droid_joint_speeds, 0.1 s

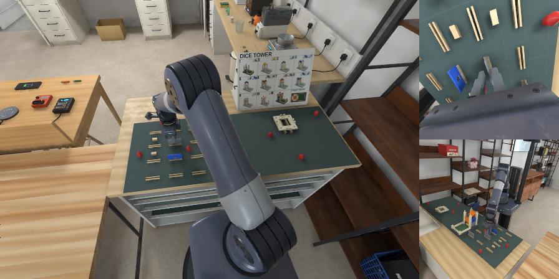R joints -20 56 73 0 52 -64, 557 183 60, 0 0 -100, 99 -10 0, 18. Torso joints 530. Base. Camera 14 137 747, 58 -14 -80, -23 -97 0

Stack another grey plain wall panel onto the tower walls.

[0.00, 0.03, 0.00, 0.00, -0.03, 0.00, 0.84, 0.000, 0.000, 0.000, 0.00]
